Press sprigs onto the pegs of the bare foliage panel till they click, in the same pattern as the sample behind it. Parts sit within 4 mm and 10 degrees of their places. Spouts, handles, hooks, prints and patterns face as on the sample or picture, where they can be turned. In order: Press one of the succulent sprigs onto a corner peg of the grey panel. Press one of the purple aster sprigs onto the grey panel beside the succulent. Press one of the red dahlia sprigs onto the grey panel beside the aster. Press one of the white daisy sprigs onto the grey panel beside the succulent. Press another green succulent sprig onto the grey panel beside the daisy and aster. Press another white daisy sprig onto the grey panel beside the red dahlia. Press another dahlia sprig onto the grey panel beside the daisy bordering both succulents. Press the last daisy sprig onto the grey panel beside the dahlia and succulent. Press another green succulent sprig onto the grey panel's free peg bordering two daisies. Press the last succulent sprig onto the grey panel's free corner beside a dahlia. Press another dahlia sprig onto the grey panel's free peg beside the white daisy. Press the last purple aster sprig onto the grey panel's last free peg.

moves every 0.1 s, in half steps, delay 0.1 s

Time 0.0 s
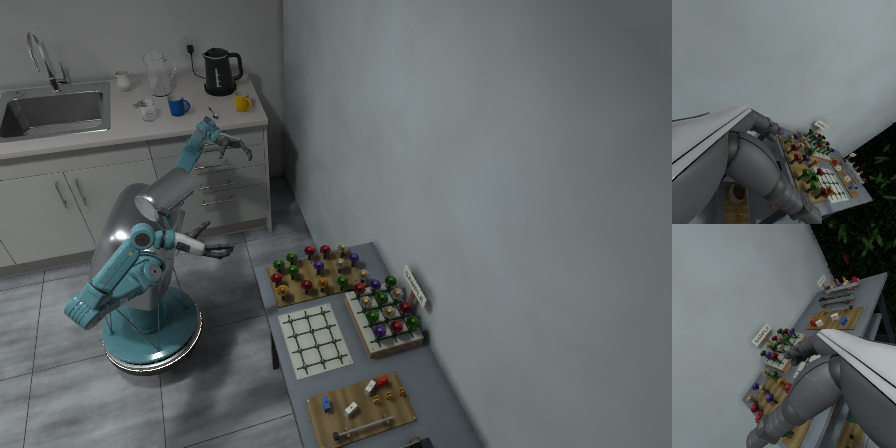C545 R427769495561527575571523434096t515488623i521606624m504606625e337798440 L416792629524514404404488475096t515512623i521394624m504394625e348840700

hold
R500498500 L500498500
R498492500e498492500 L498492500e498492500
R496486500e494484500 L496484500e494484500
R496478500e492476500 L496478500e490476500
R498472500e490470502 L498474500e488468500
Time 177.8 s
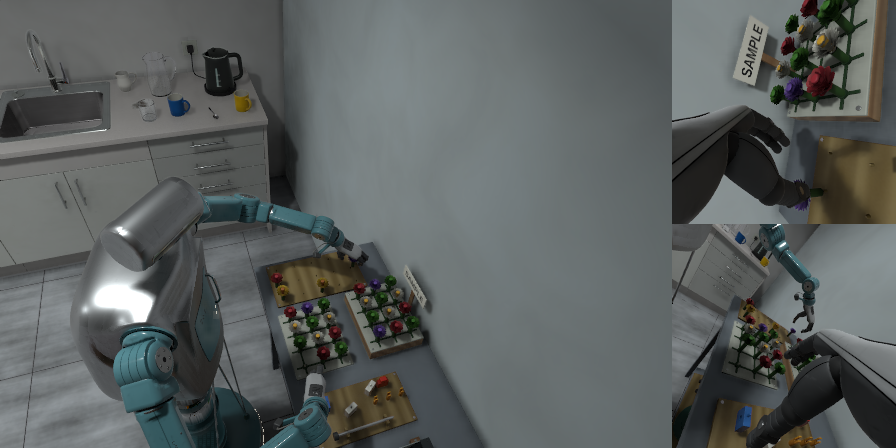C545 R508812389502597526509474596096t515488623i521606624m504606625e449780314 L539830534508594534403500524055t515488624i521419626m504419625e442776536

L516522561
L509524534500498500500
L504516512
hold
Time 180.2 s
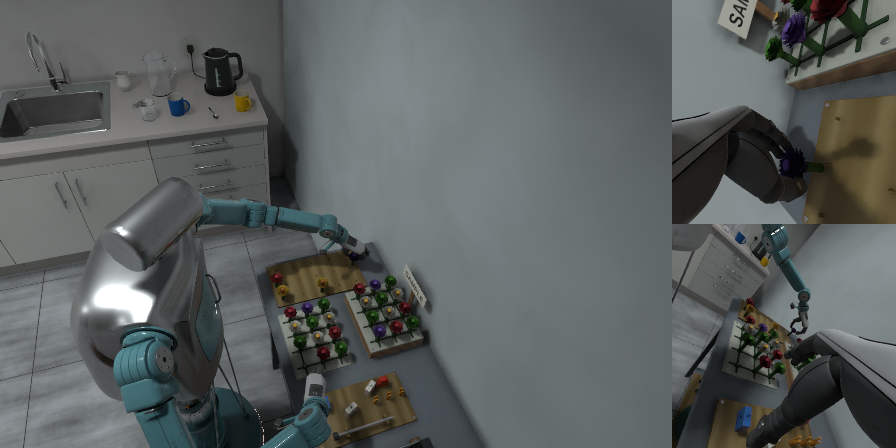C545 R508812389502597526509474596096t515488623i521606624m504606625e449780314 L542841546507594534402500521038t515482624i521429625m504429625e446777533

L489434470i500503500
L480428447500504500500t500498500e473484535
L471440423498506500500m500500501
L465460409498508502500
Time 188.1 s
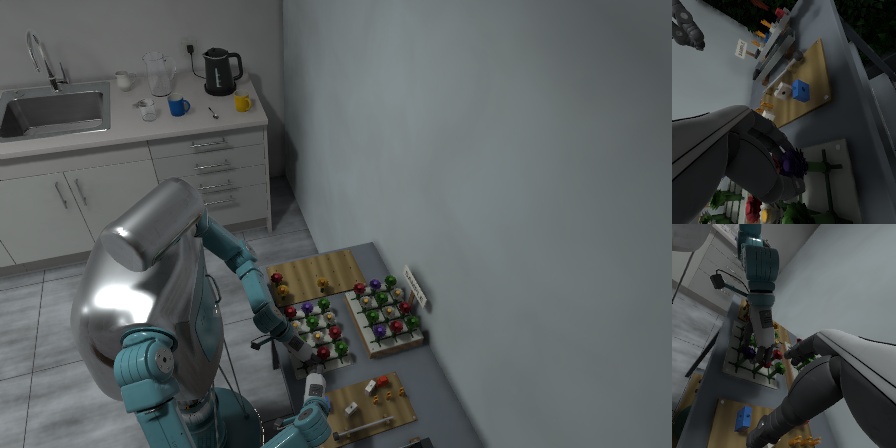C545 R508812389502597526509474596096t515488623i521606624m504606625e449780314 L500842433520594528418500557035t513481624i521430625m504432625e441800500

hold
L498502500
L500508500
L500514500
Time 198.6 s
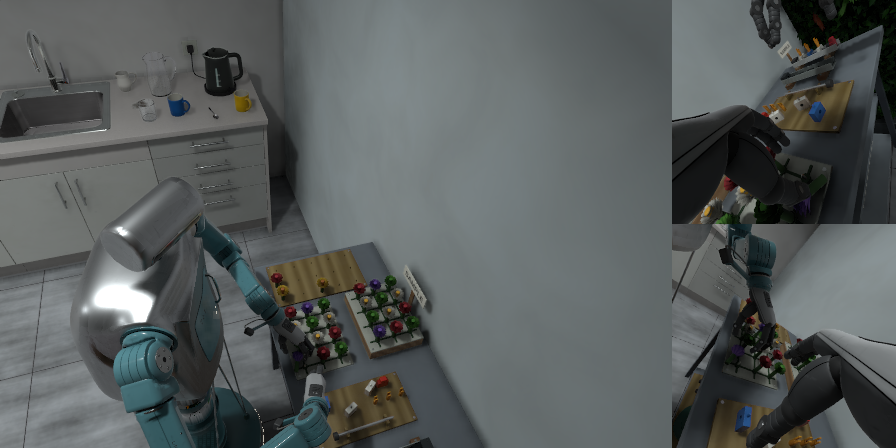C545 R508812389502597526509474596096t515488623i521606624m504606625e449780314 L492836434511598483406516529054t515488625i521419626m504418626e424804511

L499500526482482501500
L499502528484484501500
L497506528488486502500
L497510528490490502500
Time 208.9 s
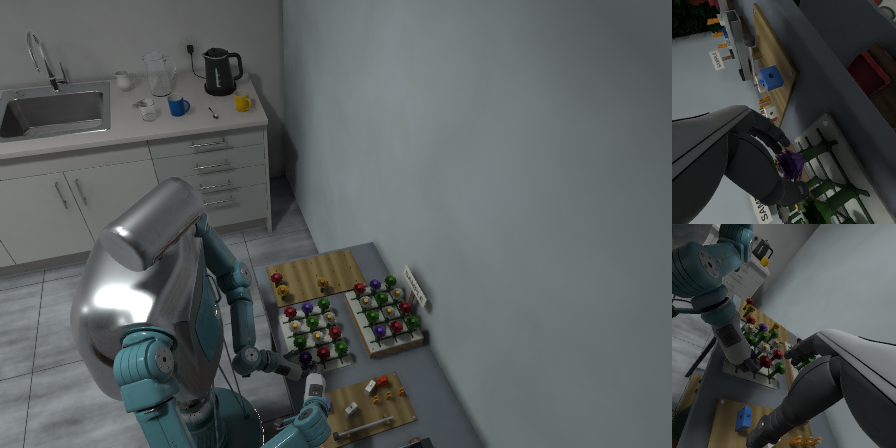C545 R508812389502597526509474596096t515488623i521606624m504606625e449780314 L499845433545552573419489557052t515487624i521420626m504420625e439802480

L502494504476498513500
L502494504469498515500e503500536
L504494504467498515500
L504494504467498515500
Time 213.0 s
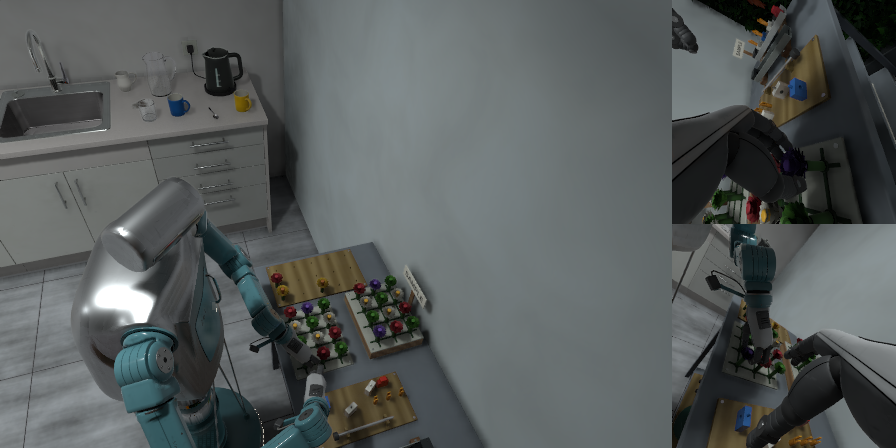C545 R508812389502597526509474596096t515488623i521606624m504606625e449780314 L500843433522593531418500558034t515480624i522429625m504431625e436803497

Lt502468490i499521494m500510496
hold
Lt501469490
L500498500t501476493i498516495m501508497
L500500500t500492499i499505499m500503499e506496504
L500502500t500501500i500499500m500499500
L500500500t500501500i500499500m500498500
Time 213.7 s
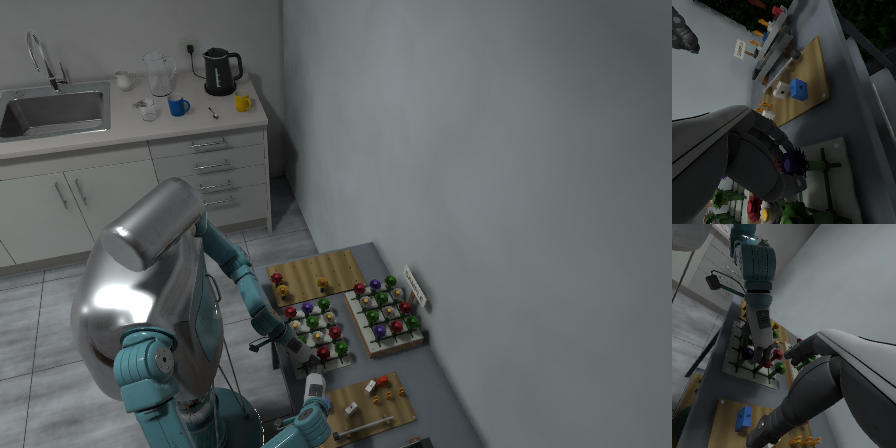C545 R508812389502597526509474596096t515488623i521606624m504606625e449780314 L500843433522592531418500558035t516480625i522429625m503431625e437802497

Lt500501500i500498500m500497500
L500498500t500502500i500498500m500497500
L500494500t500505500i500495500m500494500
L500478500t500508500i499491500m500490501
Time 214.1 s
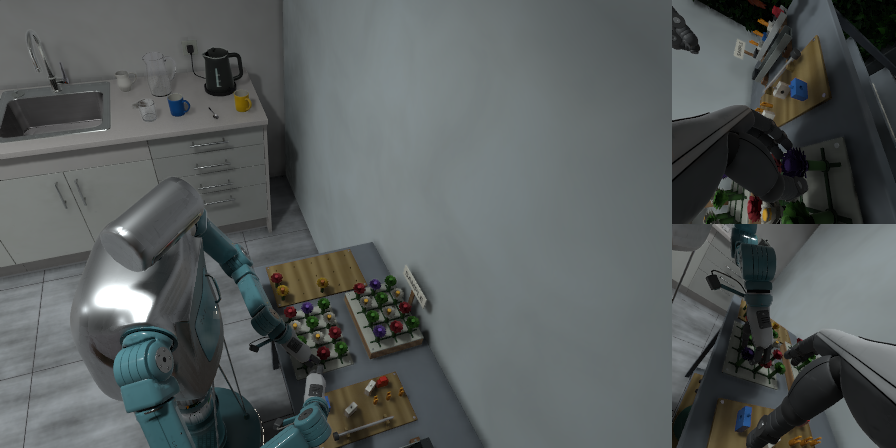C545 R508812389502597526509474596096t515488623i521606624m504606625e449780314 L500842433522592531418500558040t516483625i523426626m503428625e437802497

L500458500t500506500i499493500
L496432502t500502500m501494500
L490414506
L474412513t500505500i500494500m501494500
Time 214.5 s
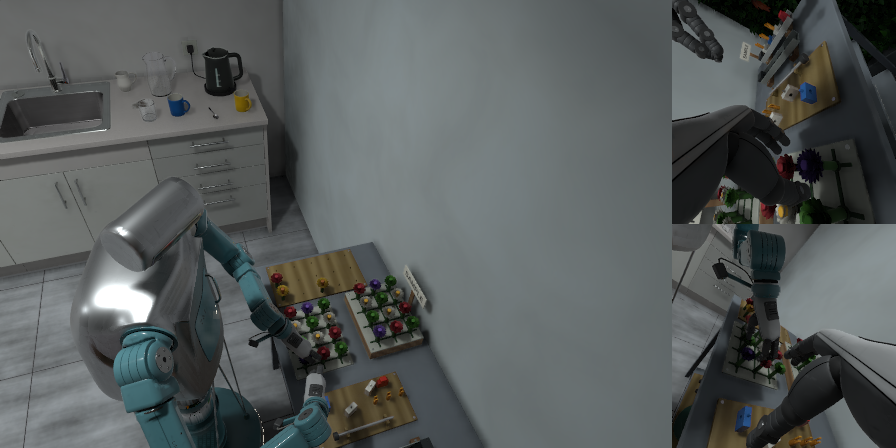C545 R508812389502597526509474596096t515488623i521606624m504606625e449780314 L499831434522593531418500558055t515489625i522419626m504419626e440801498

L455420520t500508500i500492500m500491500
L445438526e497498520
L445458528e493500522
L455474522
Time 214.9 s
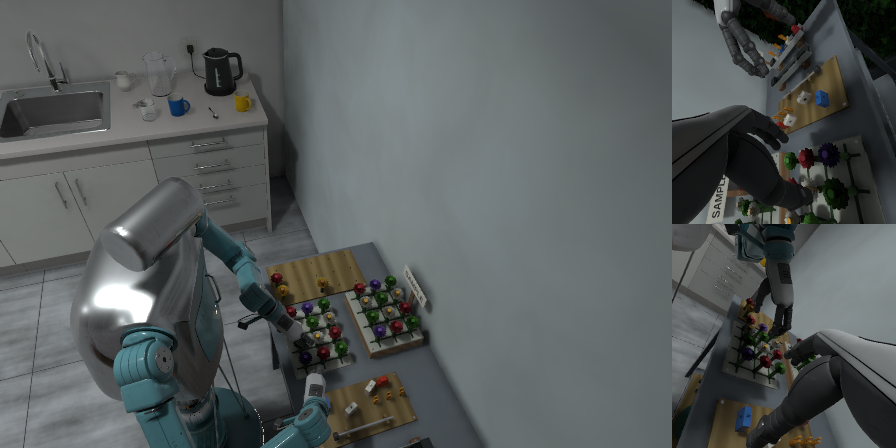C545 R508812389502597526509474596096t515488623i521606624m504606625e449780314 L490815438522593531418500558069t515495625i522411626m504411625e440800501

L467484515
L484492507
L494498502
hold
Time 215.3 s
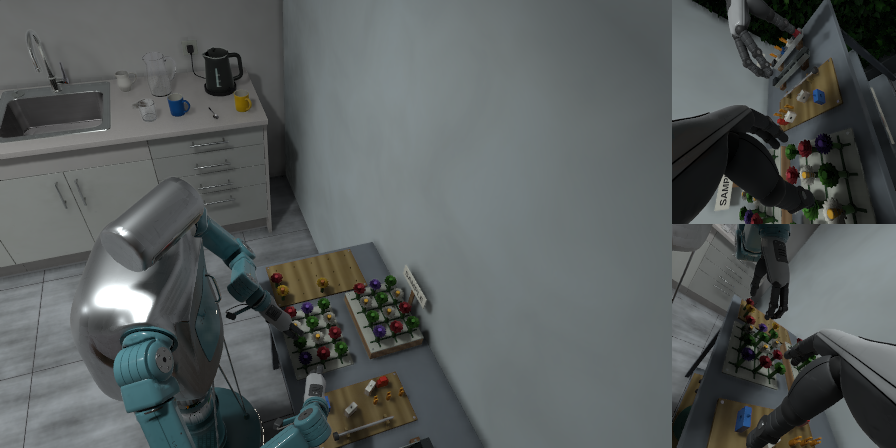C545 R508812389502597526509474596096t515488623i521606624m504606625e449780314 L484812441522593531418500558071t515496625i522411626m504410625e438801502

hold
hold
hold
hold
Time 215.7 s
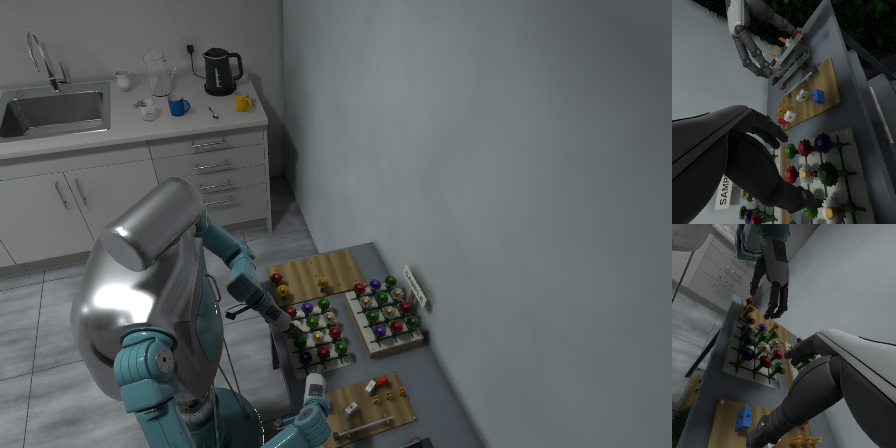C545 R508812389502597526509474596096t515488623i521606624m504606625e449780314 L484812441522593531418500558071t515496625i522411626m504410625e438801502

hold
hold
hold
hold
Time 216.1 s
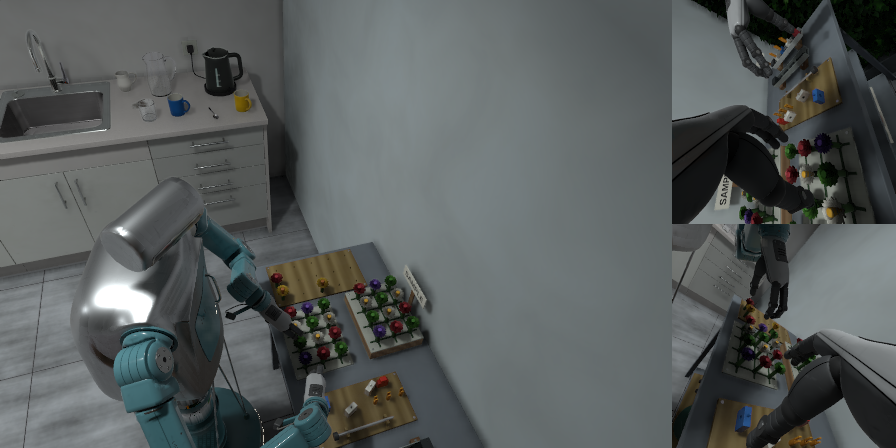C545 R508812389502597526509474596096t515488623i521606624m504606625e449780314 L484812441522593531418500558071t515496625i522411626m504410625e438801502

done
